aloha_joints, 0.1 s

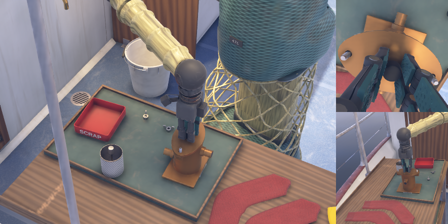R joints 112 7 82 83 112 87 -34, 722 201 1012, 0 1 -100, -95 -30 0, 21. Torso joints 517. Camera 1635 905 2259, -53 -46 -71, -66 75 1
[1.949, 0.129, 1.424, 1.452, 1.962, 1.517, -0.589, 0.19, 0.517]

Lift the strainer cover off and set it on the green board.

[1.966, 0.127, 1.436, 1.439, 1.977, 1.537, -0.595, 0.00, 0.517]
